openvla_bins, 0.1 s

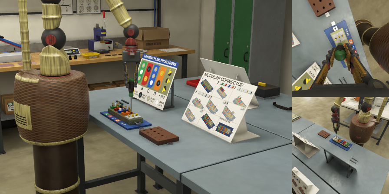R -79 -72 2199, -1 97 25, -99 3 -15, 31. Base. Camera 725, 0 -97 -26

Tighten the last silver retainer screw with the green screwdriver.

128 128 128 128 171 139 0 128 128 128
